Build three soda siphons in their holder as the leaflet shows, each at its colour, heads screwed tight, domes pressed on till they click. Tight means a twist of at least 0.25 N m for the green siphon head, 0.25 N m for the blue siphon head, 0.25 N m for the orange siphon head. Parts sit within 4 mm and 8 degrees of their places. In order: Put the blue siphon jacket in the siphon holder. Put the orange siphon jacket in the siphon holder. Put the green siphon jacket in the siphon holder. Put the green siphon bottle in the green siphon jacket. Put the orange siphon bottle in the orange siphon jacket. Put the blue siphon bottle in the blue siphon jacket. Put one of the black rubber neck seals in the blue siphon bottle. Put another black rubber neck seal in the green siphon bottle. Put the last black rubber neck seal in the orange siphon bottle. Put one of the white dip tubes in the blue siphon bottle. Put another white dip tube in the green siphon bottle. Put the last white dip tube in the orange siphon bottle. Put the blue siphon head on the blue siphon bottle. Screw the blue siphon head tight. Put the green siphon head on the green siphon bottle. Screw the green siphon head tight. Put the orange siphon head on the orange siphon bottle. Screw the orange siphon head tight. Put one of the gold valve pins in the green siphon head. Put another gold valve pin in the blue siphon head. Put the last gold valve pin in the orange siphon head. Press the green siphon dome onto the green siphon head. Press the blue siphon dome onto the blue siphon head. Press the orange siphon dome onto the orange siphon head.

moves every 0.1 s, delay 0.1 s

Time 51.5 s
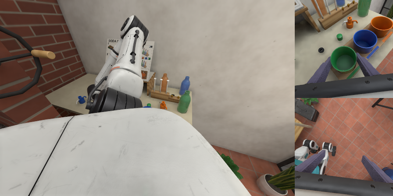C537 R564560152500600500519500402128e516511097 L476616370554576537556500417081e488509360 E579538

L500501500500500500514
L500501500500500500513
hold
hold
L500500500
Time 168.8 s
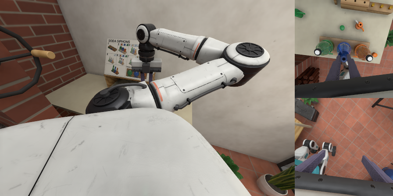C537 R564560152500600500519500402128e516511097 L499576361500600500599500490022e555521312 E579538

L500505500500542500500e497485495
L500505500500548500500e496482494
L500505500500552500500e496482493
L500505500500554500500e495482494
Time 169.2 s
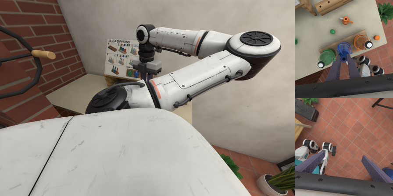C537 R564560152500600500519500402128e516511097 L499577361500600500577500436021e554514310 E579538

L500505500499554500500e494482495
L500505500499553500500e493481495
L500505500500553500500
L500505500500554500500
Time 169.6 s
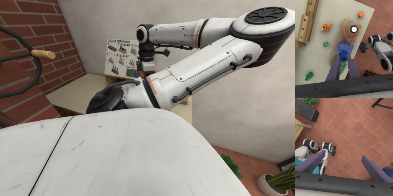C537 R564560152500600500519500402128e516511097 L499577361500600500506500400021e551506307 E579538

L500505500500554500500
L500505500500554500500e488478495
L500505500500554500500e486477495
L499505500500553500500e485478495
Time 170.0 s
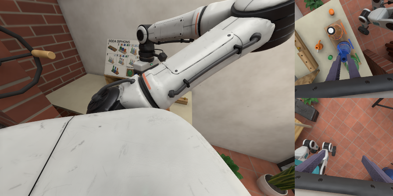C537 R564560152500600500519500402128e516511097 L499577361500600500432500427021e547497304 E579538

L499505500500553500500e484478496
L500505500499554500500e482478497
L500505500499554500500e480478497
L500505500499554500500e479478498
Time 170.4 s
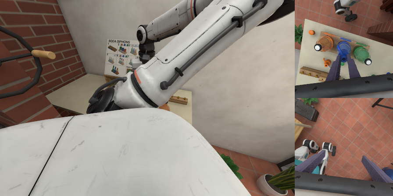C537 R564560152500600500519500402128e516511097 L499577361499600500400499510021e538484301 E579538

L500505500499554500500e477478499
L499505500499553500500
L499505500500553500500
L500505500500554500500
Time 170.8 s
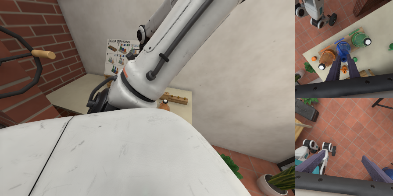C537 R564560152500600500519500402128e516511097 L499577361499600500431499572021e530477300 E579538

L500505500499554500500
L500505501499554500500
L500505500499554499500e478490504
L500505500499554499500e487495504
